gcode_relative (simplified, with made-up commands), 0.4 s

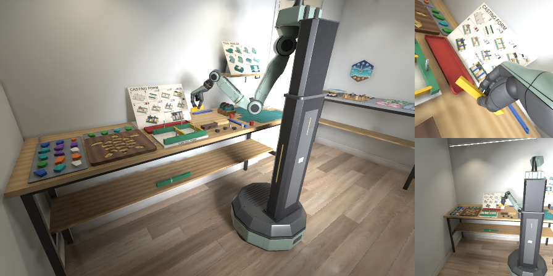R 449 407 132, 4 1 -100, 86 51 4, 5, tips 20 42 149, 31 66 150, 8 65 150, -13 50 68. Base. Camera -779 1112 488, 77 -50 -39, -54 -84 1

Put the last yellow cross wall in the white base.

G91 G1 X-42.9 Y86.7 Z4.6 A0.1 B0.0 C15.1 S0.0
M100 (ring) -0.5 0.9 -0.2
